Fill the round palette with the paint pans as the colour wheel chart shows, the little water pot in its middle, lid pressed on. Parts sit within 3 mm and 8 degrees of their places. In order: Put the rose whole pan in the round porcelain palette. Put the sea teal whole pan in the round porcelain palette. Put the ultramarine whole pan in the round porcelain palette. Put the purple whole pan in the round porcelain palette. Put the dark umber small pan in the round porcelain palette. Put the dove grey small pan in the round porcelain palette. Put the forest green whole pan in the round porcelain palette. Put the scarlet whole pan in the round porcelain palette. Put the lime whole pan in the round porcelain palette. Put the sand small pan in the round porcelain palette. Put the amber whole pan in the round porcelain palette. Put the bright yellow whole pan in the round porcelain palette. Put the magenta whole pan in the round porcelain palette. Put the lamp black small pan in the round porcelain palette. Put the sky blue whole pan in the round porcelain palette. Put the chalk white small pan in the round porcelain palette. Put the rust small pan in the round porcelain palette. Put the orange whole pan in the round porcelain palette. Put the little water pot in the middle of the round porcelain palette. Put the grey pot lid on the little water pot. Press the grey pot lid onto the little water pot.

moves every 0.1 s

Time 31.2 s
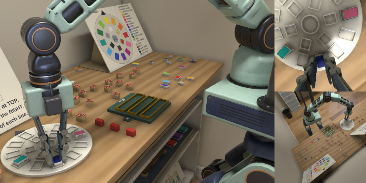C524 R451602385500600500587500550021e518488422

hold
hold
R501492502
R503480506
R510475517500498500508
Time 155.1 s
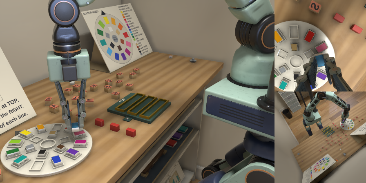C524 R457593406501600500597499522018e526476429

R470502453500512501500
R470505454500512501500
R472509458499511501500
R480515471499509501500
R489519484499506501500
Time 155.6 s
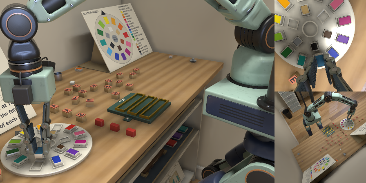C524 R442597384501600501600499501018e516493416

R496513493
R499504499
hold
hold
R500501501
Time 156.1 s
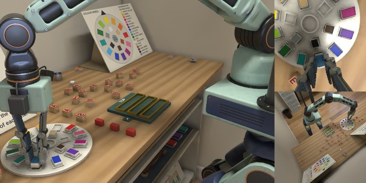C524 R441600382500600499600500499018e515495415

R499503501
R499506501
R500507501
hold
R500502500
